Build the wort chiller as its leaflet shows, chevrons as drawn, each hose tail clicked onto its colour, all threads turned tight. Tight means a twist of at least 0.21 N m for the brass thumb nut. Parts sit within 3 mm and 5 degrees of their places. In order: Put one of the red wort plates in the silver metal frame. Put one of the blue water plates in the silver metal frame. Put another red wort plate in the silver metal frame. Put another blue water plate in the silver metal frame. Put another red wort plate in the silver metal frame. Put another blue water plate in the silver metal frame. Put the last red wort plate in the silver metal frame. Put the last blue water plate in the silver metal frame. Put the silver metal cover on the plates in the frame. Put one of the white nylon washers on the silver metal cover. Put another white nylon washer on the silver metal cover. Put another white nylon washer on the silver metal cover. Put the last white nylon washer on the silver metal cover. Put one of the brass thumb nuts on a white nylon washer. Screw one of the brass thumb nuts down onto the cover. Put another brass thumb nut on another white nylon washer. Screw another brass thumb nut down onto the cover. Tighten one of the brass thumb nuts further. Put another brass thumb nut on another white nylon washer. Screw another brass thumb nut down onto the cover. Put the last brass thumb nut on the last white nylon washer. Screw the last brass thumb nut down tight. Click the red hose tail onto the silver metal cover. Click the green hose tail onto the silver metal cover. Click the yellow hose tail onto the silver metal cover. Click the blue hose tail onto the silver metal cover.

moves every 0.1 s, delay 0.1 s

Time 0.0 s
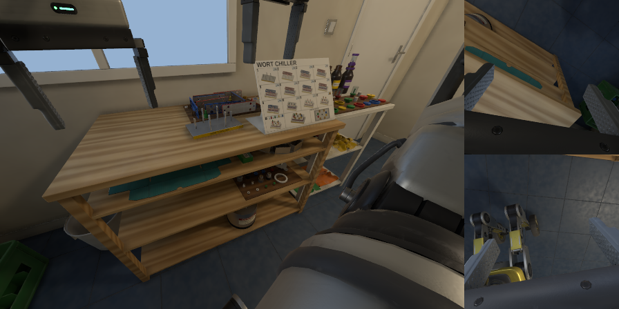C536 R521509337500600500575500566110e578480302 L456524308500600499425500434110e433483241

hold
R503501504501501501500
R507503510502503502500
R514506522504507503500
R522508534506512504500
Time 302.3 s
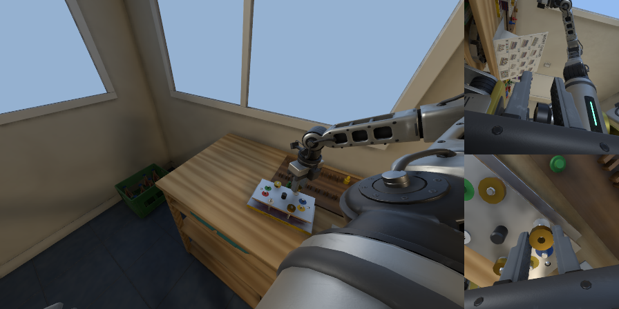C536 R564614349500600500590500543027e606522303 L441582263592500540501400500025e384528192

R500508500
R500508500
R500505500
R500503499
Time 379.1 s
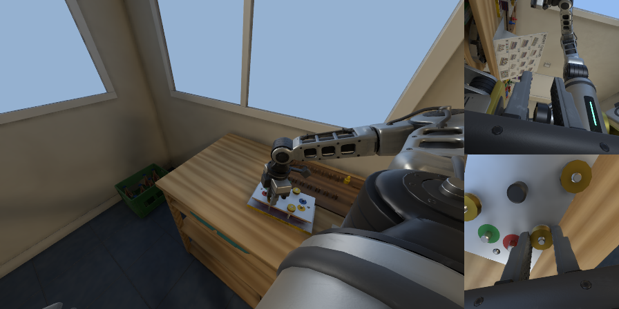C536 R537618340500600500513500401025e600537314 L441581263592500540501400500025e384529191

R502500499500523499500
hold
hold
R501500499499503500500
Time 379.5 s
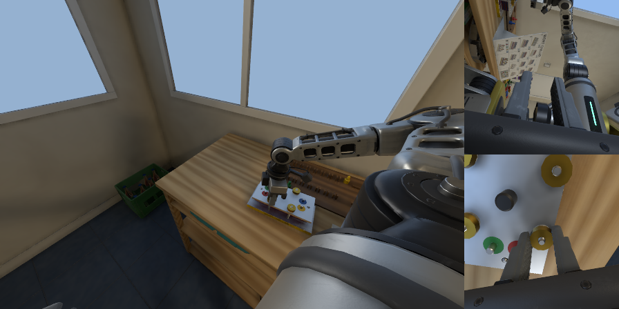C536 R537618340500600500489500401026e600536314 L441581263592500540501400500025e384529192

hold
hold
R501500499500502500510
hold
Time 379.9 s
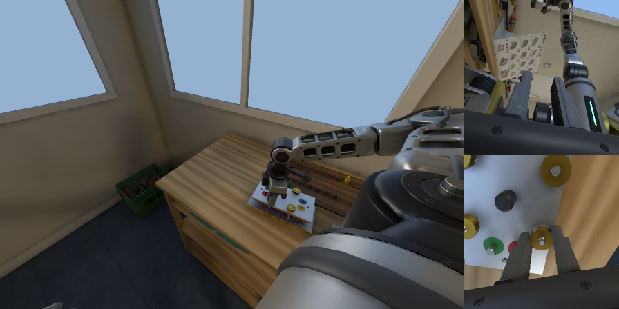C536 R537618340500600500489500401026e600536314 L441581263592500540501400500025e384529191

hold
hold
R500500500499497500500
R500500500499478500500
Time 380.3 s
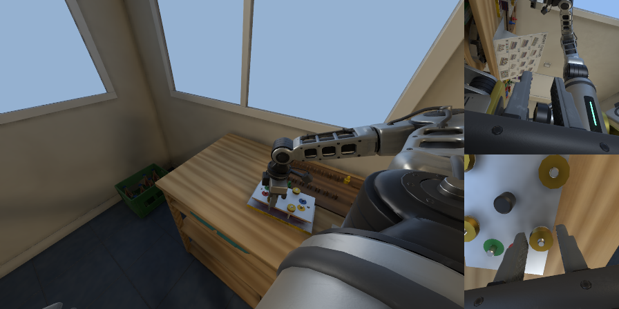C536 R538618339500600500488500401036e600536314 L441581263592500540501400500025e384529192

R500500501500458500500
R500500501500449500500
R500500500500448500500
R500499500500447500500
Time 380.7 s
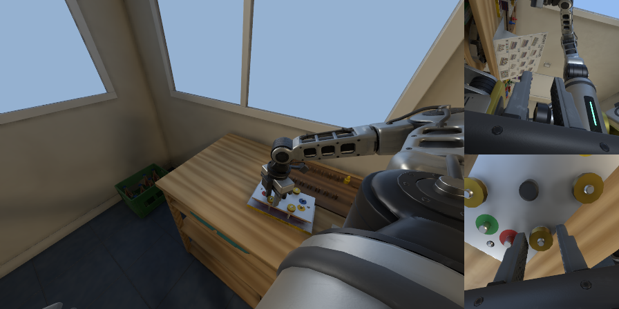C536 R538618340500600499546499411036e599536314 L441581263592500540501400500025e384529192

R500499500500447500500
R500500500500447500500
R500500500500447500500
R500499500500447501500
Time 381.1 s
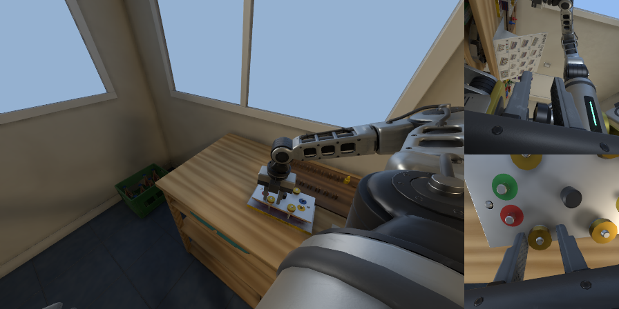C536 R538618339501600500595499469036e599536314 L441581263592500540501400500025e384529192

R500500500499447500500e500502499
R500500500500447500500
R499499500500450500500
R500499500500469500500
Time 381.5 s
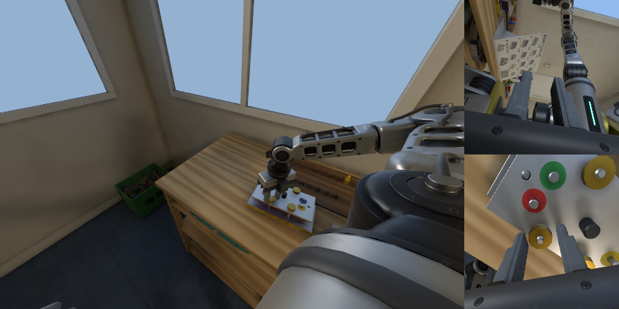C536 R538617340500600500589500545036e600535314 L441581263592500540501400500025e384528191

R500500500500488500464
hold
hold
hold
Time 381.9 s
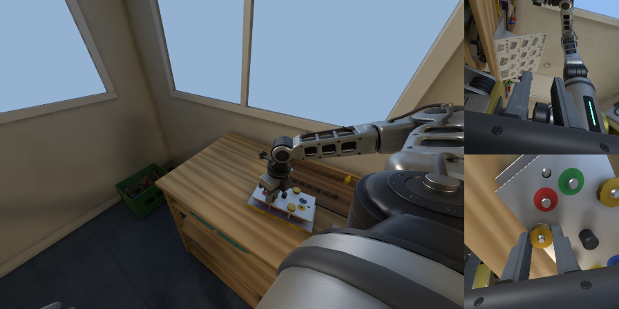C536 R537617339500600500579500562026e600535314 L441581263592500540501400500025e384528191

R501500500500505500500
R501500500500526500500
R501500500500549500500
R501500501500560499500
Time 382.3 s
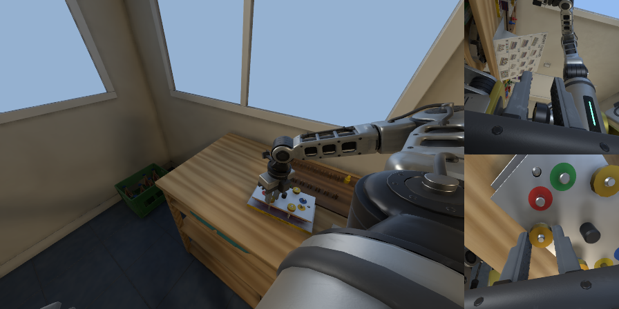C536 R538617339500600500591500541028e600535314 L441581263592500540501400500025e384528191

R501501501500562499500
R501501501500562499500
R502501500500558500500e501503498 Le499500500
R502501500500538500500
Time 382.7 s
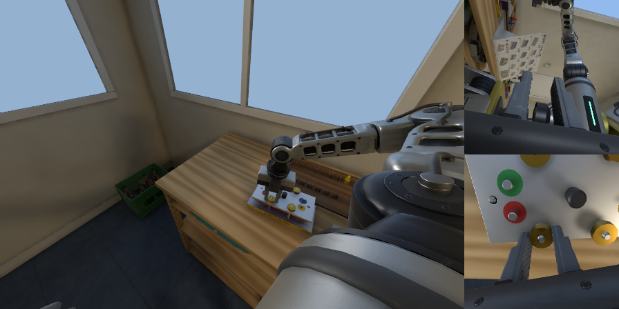C536 R537617340500600499590500456027e599535315 L441581263592500540501400500025e384528191

R502500500500516499500
hold
hold
R501501499500501500511
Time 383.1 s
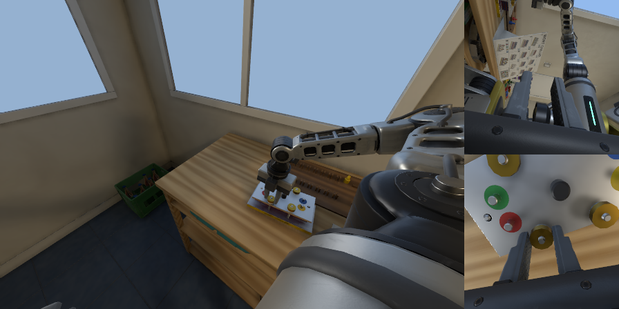C536 R537617340500600500578500437027e600536314 L441581263592500540501400500025e384528191

hold
hold
hold
R500498500
R501493500
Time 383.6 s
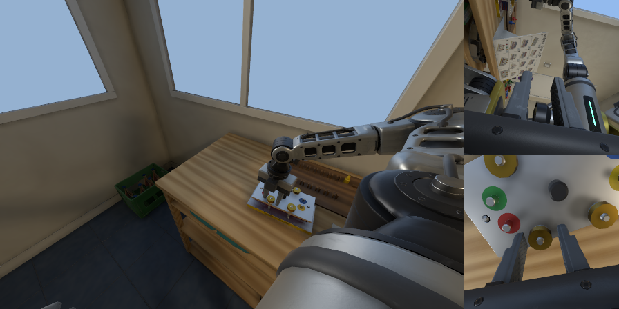C536 R538617339500600500577500437038e600536314 L441581263592500540501400500025e384528191

R504487500500500500492
R517484501
R534484501e522498469
R547490501e525499460
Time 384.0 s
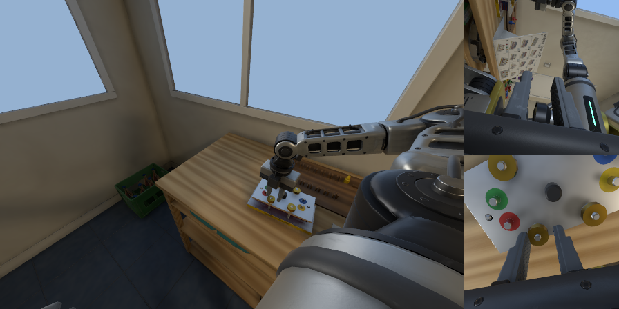C536 R541613340500600500577500436030e603535310 L441581263592500540501400500025e384528191

R553496501e522498456
R556500502e517496459
R557500502e512496463
R557500502e510497465
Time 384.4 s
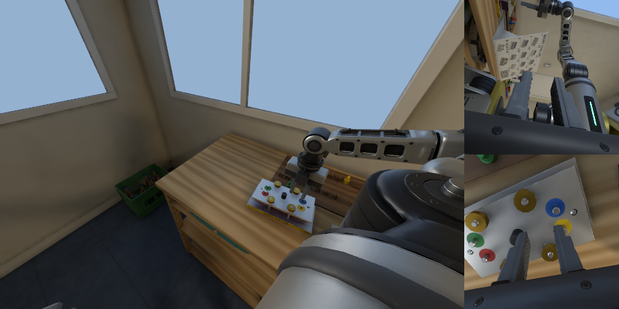C536 R562611340500600500577500437030e612535292 L441581263592500540501400500025e384529192

R557501502
R556503502
R556505502
R556506502e502502486
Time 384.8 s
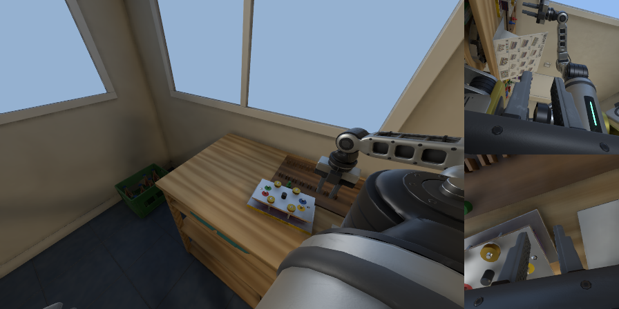C536 R587611341500600500577500436030e615533279 L441581263592500540501400500025e384529192

R556507502e501503491
R556507502e501506494
R556507502
R555508502
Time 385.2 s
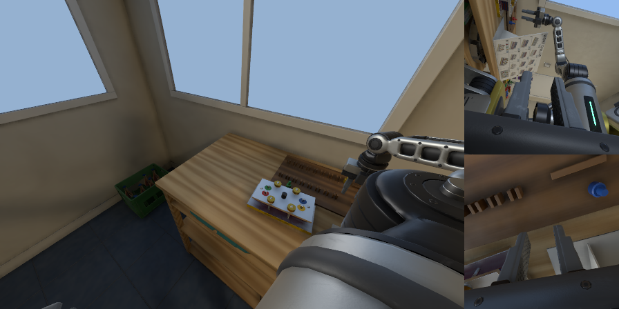C536 R611614342500600500577500436030e616534274 L441581263592500540501400500025e384528191

R554508502
R549506502
R542505501
R530504501
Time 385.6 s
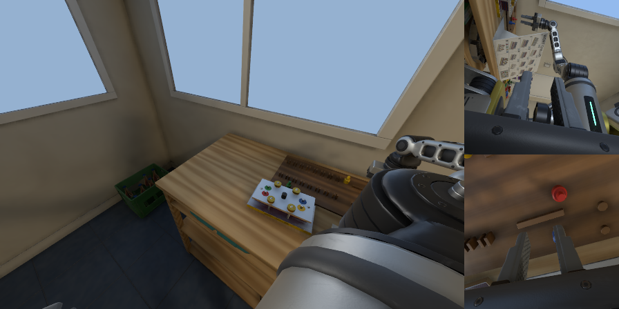C536 R634617342500600500577500436030e615537277 L441581263592500540501400500025e384529191

R518503501
R508501501
hold
hold
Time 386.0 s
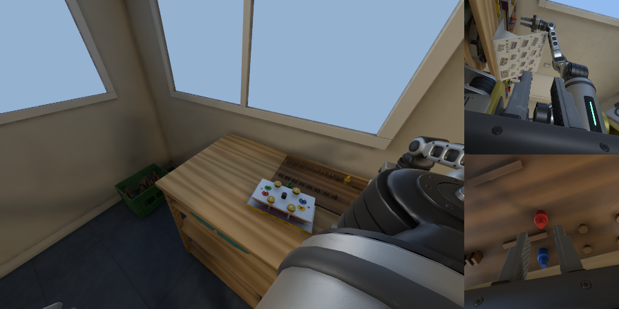C536 R643618342500600500577500437030e615539281 L441581263592500540501400500025e384529191

hold
R500504501500500500494e499498502 Le499497502
R500510501
R499517501
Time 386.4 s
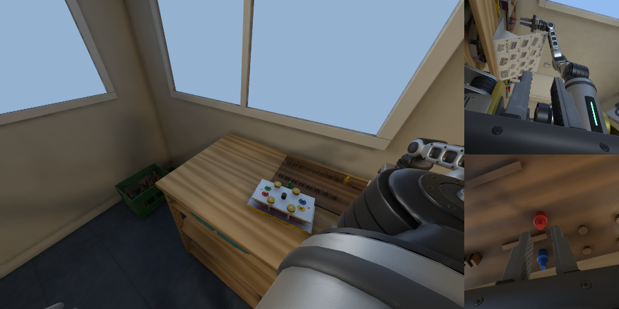C536 R643621343500600500577500437024e615541281 L441583263592500540501400500025e384530192

R500521501
R500518501
R500514500
R500509500
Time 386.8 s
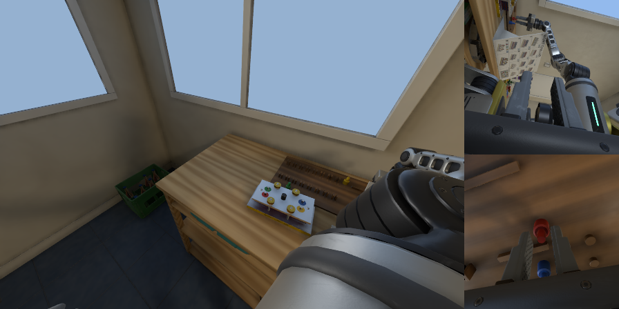C536 R643629343500600500577500437024e614544284 L441583263592500540501400500025e384530192

R500505500
R500502500
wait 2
R500500500500500500476
hold
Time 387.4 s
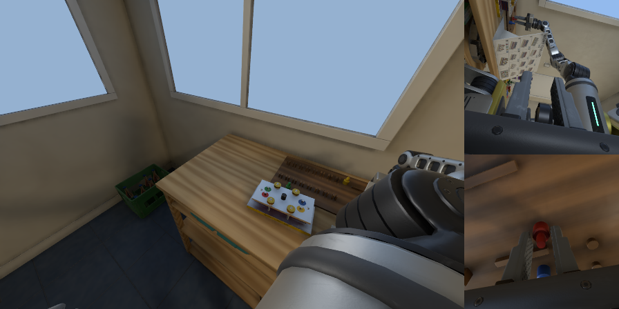C536 R643631343500600500577500437024e613546284 L441583263592500540501400500025e384530192

hold
hold
R500498500
R500491500
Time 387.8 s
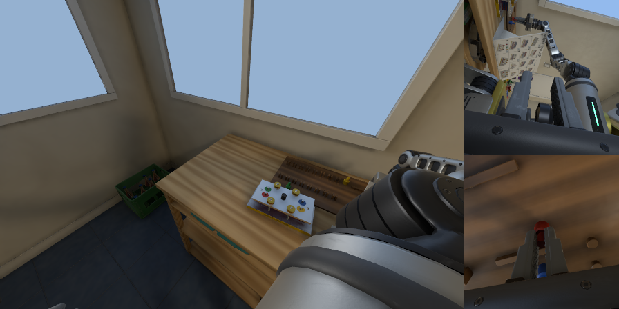C536 R643630343500600500577500437010e613546284 L441583263592500540501400500025e384530192

R497479501
R491467500
R476467501
R458477502
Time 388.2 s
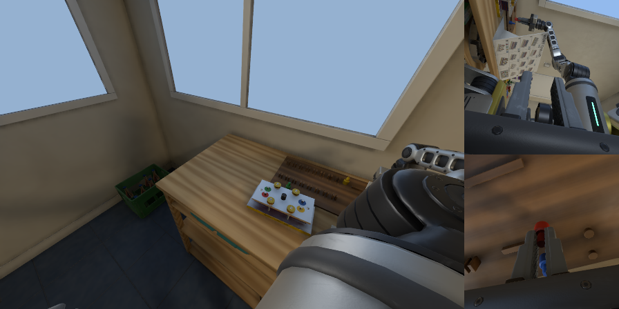C536 R641622343500600500577500437010e615541281 L441583263592500540501400500025e384530192

R446485504
R443489503
R442490503
R442490503e500496502
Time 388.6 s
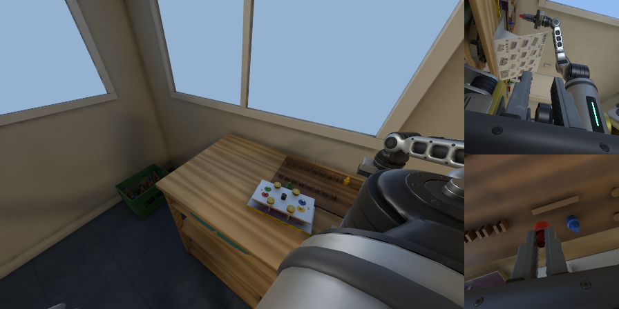C536 R621614344501600500577499437010e615534277 L441583263592500540501400500025e384530192

R442490504e499500507
R442490504
R442491503
R443491503
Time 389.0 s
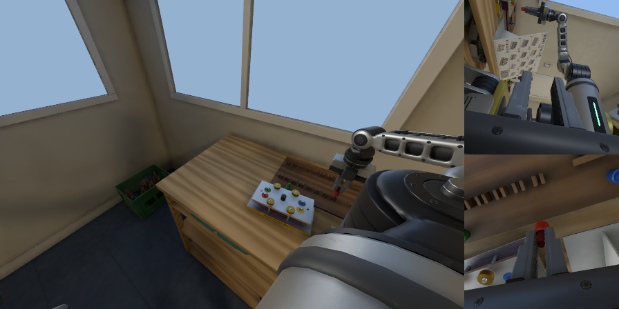C536 R596611346500600500577500437010e615533280 L441584263592500540501400500025e384530193

R446494503500500500500
R447496503e491505529
R447498503e490507530
R448499503
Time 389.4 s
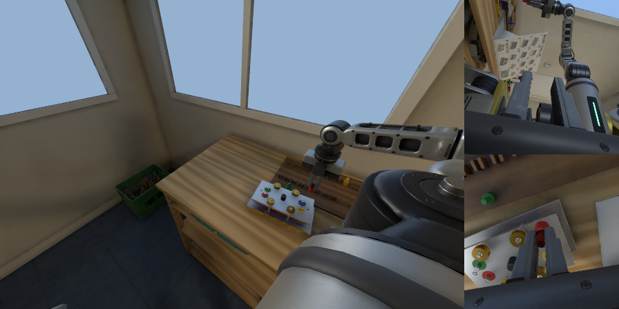C536 R572607347501600500577499437010e612533291 L441583263592500540501400500025e384530192

R449499503
R449500503
R452500503
R456500502
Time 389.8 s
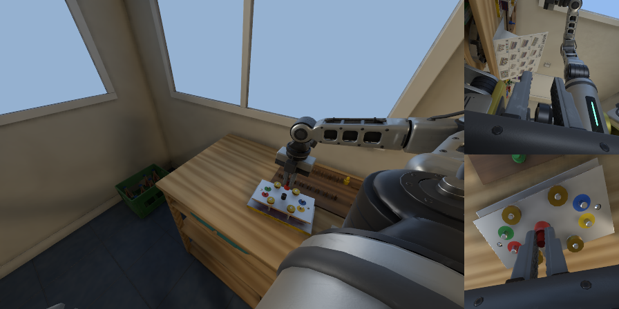C536 R550606348501600500577499437010e605534306 L441583263592500540501400500025e384529192

R466500501
R477500501
R488500501
hold
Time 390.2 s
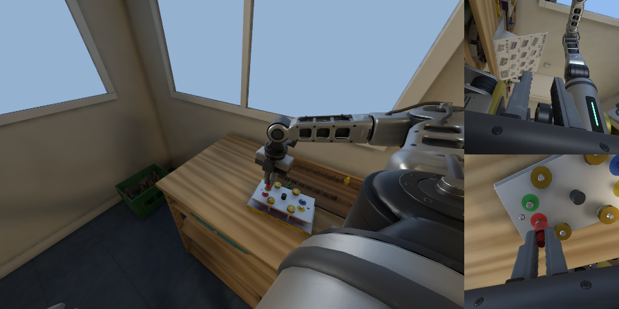C536 R535606349501600500577499437010e597536317 L441583263592500540501400500025e384529192

hold
hold
hold
R500501500
R500503500
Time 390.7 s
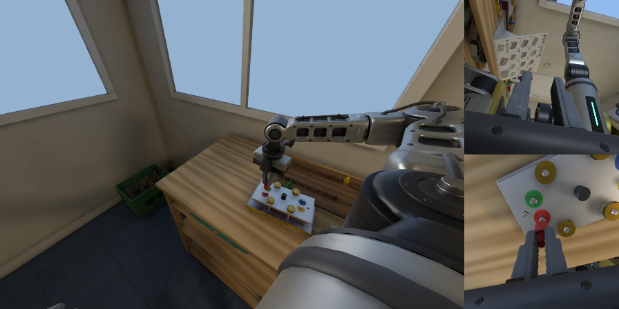C536 R534606349500600500577500437010e597536318 L441583263592500540501400500025e384530192

R500508500500499501500
R500513500
R501513500500500500500
R501511500
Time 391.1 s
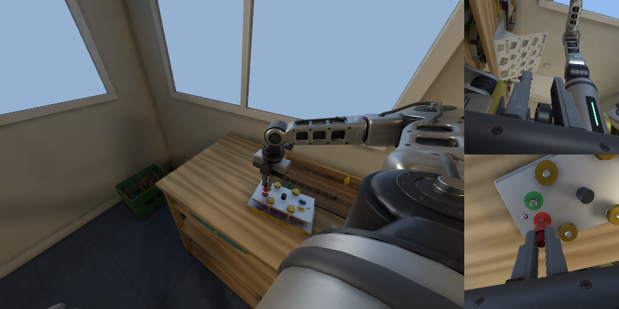C536 R534610349500600500578500437010e596536318 L441583263592500540501400500025e384530192

R500509500
R499508500
R500508500
R500507500
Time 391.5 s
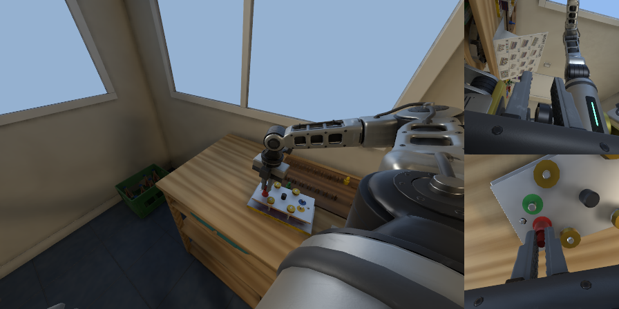C536 R534614349500600500578500437010e596536319 L441583263592500540501400500025e384529192

R500505500
R500503500
R500503500
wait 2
R500504500
R500506500
R500509500
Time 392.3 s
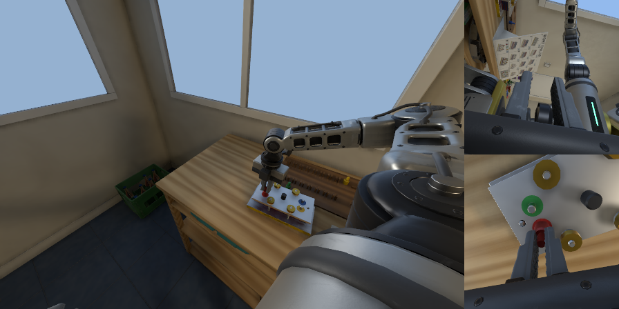C536 R534616350500600500578500437010e595537320 L441583263592500540501400500025e384530192

R500512500
R500513500
R500514500
hold
R500513500
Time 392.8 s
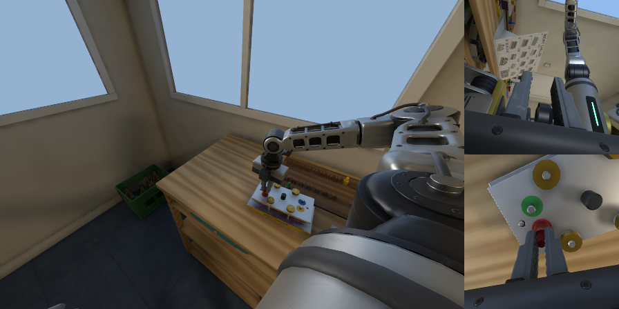C536 R534616350500600500578500437010e595537320 L441583263592500540501400499025e384530193

R500509500
R500505500
R500500500
R500497500
R500496500
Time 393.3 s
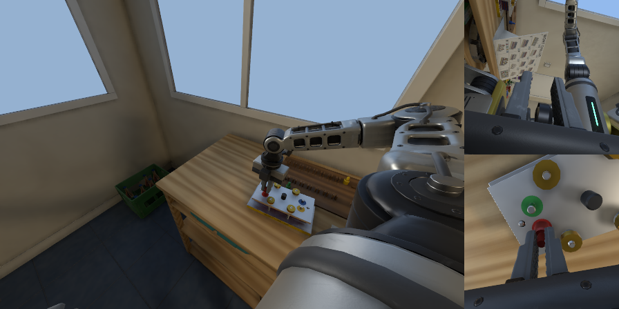C536 R534616349500600500578500437010e595537319 L441583263592500540501400500025e384529192

hold
hold
R500496500500500500512
hold
hold
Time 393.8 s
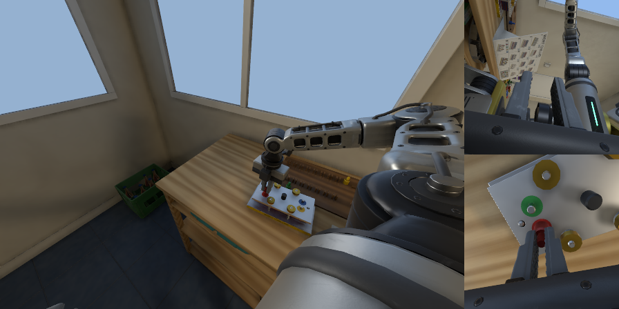C536 R534616349500600500578500437010e595537319 L441582263592500540501400500025e384529192

R500500500
R500498500
R500492500
R507485504500500500508
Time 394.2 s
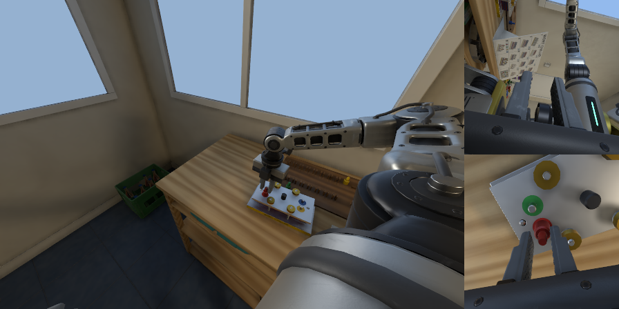C536 R534614349500600500578500437022e595536319 L441583263592500540501400500025e384529192

R518481512
R530484520
R540492525
R544502528
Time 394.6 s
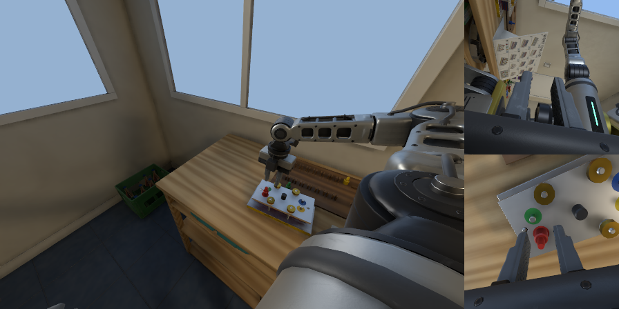C536 R541607354500600500578500437030e599535315 L441583263592500540501400500025e384529192

R544512528e506502492 Le499500500
R539520525
R530524520
R520524512
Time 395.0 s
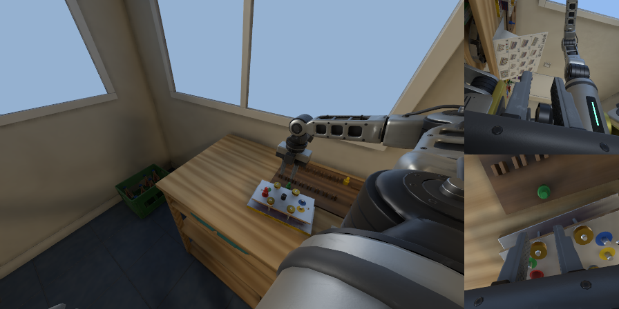C536 R559612366499600500578500437030e602536311 L441583263592500540501400500025e384530192

R512517508
R506509504
R503504501
R500501500
